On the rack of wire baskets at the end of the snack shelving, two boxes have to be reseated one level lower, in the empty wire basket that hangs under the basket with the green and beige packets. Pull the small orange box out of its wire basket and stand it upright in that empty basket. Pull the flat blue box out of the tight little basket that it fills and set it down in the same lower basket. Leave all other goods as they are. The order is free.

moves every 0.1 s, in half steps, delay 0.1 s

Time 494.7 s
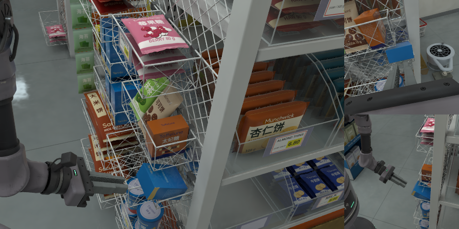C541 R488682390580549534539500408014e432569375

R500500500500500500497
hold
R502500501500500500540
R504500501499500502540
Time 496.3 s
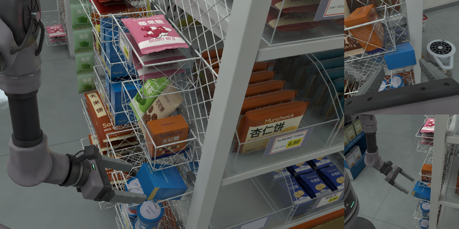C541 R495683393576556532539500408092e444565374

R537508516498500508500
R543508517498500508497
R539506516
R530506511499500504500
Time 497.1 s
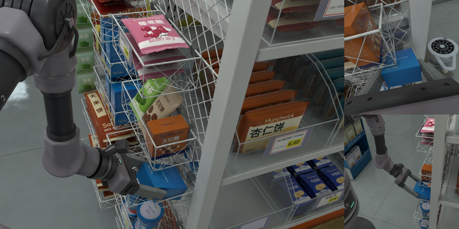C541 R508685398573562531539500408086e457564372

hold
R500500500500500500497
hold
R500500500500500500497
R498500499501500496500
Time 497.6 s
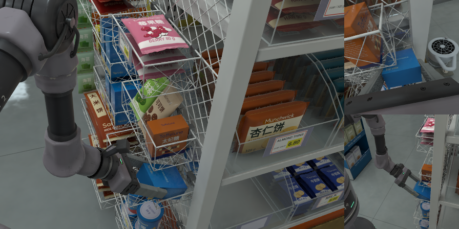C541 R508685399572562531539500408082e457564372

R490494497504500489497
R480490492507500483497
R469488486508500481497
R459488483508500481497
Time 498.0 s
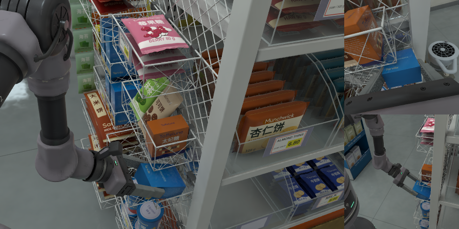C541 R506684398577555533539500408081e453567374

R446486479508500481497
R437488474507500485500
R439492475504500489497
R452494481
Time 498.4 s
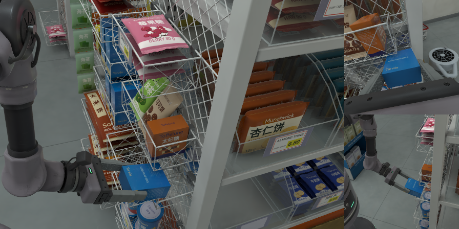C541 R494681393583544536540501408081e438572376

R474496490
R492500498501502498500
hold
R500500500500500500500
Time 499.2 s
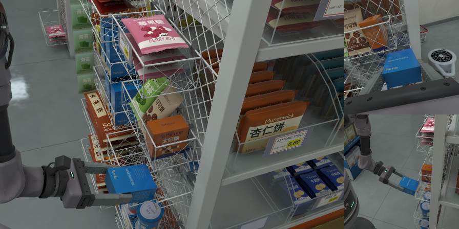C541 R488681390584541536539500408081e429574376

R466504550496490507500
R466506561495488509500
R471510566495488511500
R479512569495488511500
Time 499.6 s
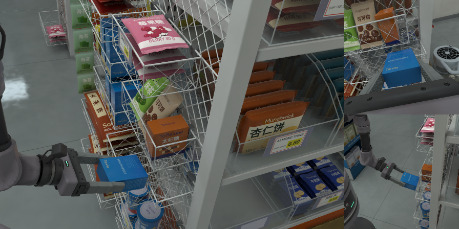C541 R481682401579546540545500411081e427571375

R492516565495492511500
R507520559494496513500
R521526553493500515500
R531530547493504515500
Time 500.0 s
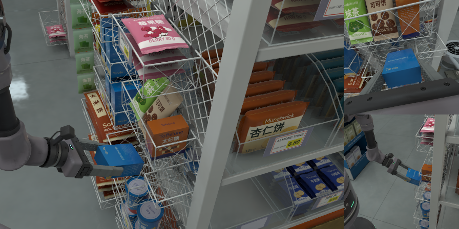C541 R479685415573554542550499414081e430569375

R538534541494506513500
R541538536494508513500
R543544530493508515500
R543548524493508517500
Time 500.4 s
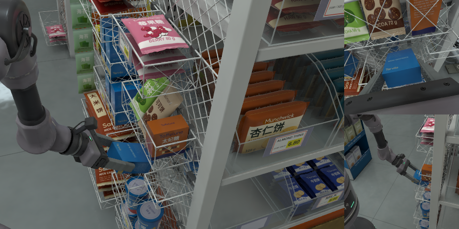C541 R487693424569563535546499411081e439574377

R538550518495508517500
R531554514495506515500
R522556509493504515500
R515558505493504515500
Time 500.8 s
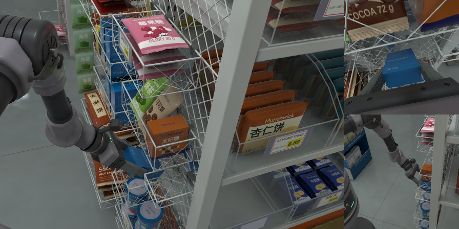C541 R495704429563572528540500409081e448582377

R510556503495502515500
R506552502496500513500
R505548497494500513500
R503538499496500511500
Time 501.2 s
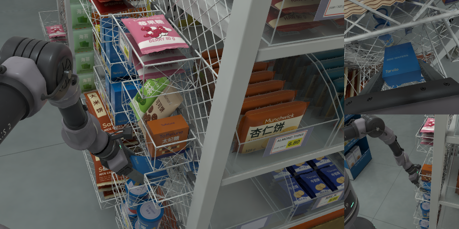C541 R497716430556580523539500408081e453592377

R503524497498500508500
R503514497498500506510
hold
hold
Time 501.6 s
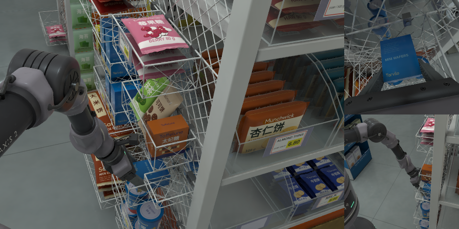C541 R498722430551583522539500408081e455596376

hold
hold
hold
hold
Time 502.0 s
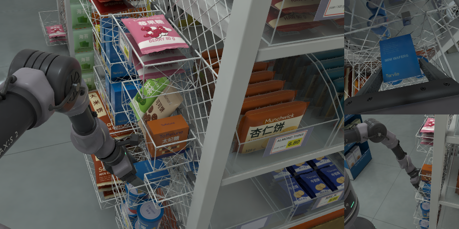C541 R498722430551583522539500408091e456596376

hold
R496484499501500496500
R492464498502498492500
R489448495504498489500
R486438491504500487500
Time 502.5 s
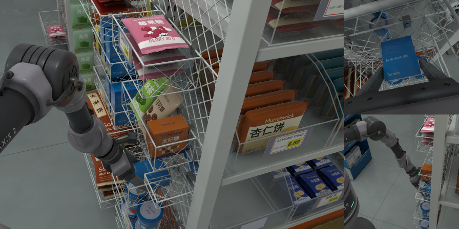C541 R497718430553582523539500408091e454592377

R479422487507502483500
R474410482508502481473
R478402476507500479500
R484398472507500477500
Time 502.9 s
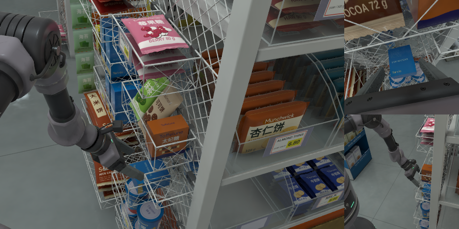C541 R493701427562574527540501408091e447578377

R491396468510502476500
R499396464510502474500
R507396464508502473500
R513396466508502473500
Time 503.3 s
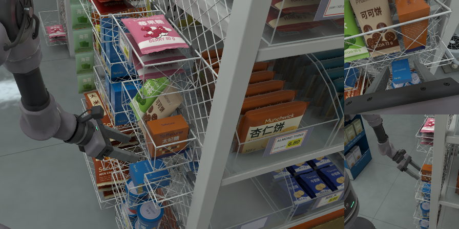C541 R490679420572561533540501409064e440562373

R514402469508504475500
R515412471507504477500
R515428478507502479500
R514446483505502483500
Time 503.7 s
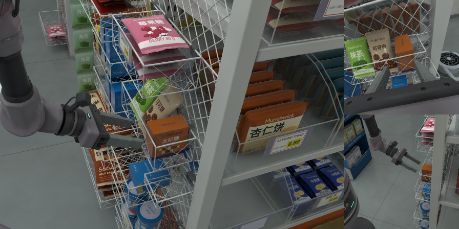C541 R493658413582546536540500408064e437549368

R507472490503502490500
R503490497
hold
hold
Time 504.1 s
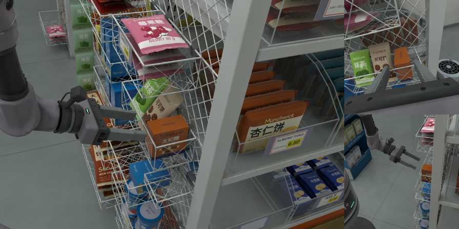C541 R495650411585539537540500408064e437546366

R517504505502500494497
R536506513505500491500
R550512520505500491500
R554518521502500492497
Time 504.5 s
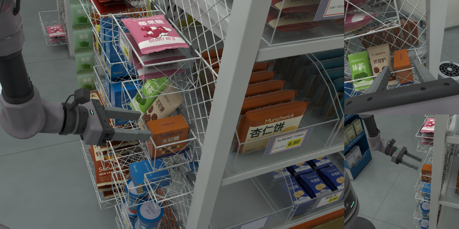C541 R499651412586535537539500408061e439550368

R550522520502500494500
R539518516501498496497
R520510508
R506502502502500501497
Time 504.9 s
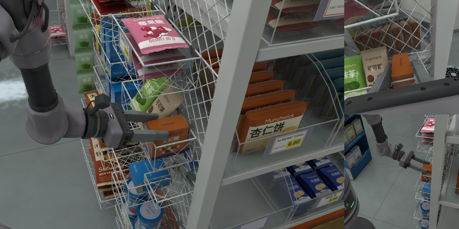C541 R509655416588531537539500408055e447557371

hold
R500500500500500500497
hold
R500500500500500500497
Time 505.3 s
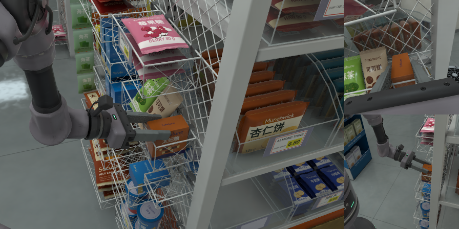C541 R510655417588531537539500408050e448557371

hold
R500500500500500500497
hold
R500498500
R500486500500500500497
R498470499
R498450499
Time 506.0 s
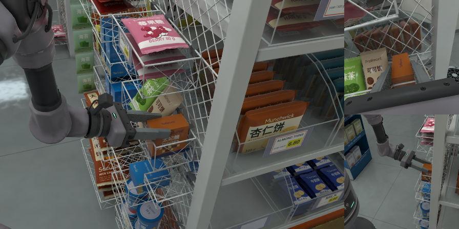C541 R510653417588531537539500408049e448556371

R498434499
R495428496503500490500
R489432495508500481500
R485444495509500478500
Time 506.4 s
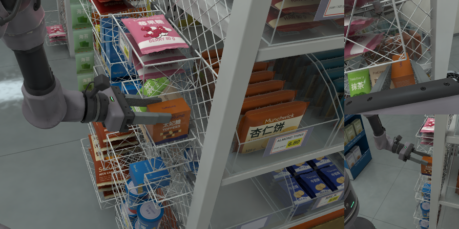C541 R509639416589526538539500408049e446546366

R483458495508500480500
R479476493
R474492490501502498500
R467500485499502504500
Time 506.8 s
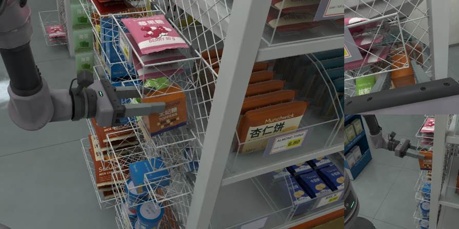C541 R504632414591516539540500408049e442545365

R459504485498500508500
R446502485495500511500
R436498484494500513500
R434498484493500515500
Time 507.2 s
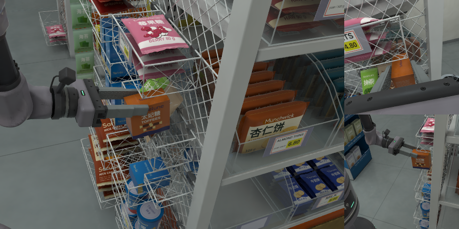C541 R494632411589523538539500408049e435541363

R443500488496500513500
R466500494498500508500
hold
R500500500
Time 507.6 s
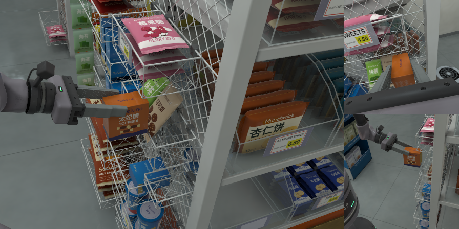C541 R484632409587531538540500408049e428535358

hold
R497502501
R492516506499502504500
R486534512496502507500
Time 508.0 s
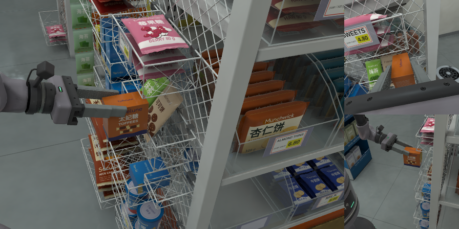C541 R484633409587531537539500408049e428536358

R479552519495500511500
R476564522496500513500
R475574528496500513500
R473582533493500515500
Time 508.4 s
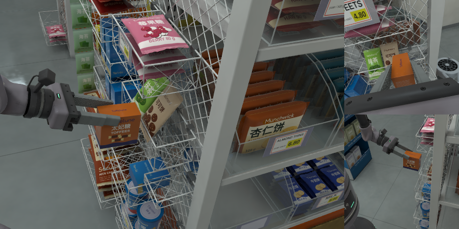C541 R479645413585540535538500408049e426541362

R474586538493500517500
R477586541495498517500
R480584544495498515500
R485580548496498513500
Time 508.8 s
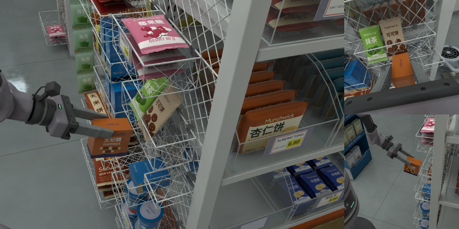C541 R474664422580551532538500407049e424554369

R497568549496496511500
R510554549497496510500
R526538550499498502500
R538526552504498495500
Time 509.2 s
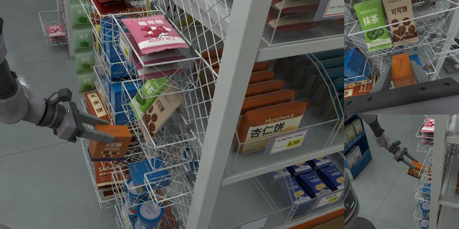C541 R474678433576557531538499408049e427567374

R544518547505498489500
R542514540507498483500
R535510530510498480500
R528506519512498476500
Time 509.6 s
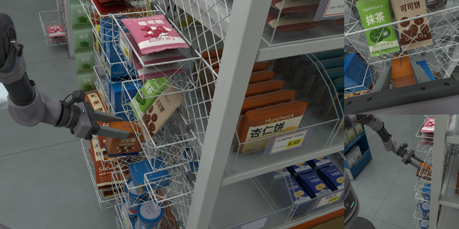C541 R483683442581548533538499408049e431580377

R522512517511496478500
R519524519508496481500
R521538521506496487500
R520552523504496493500
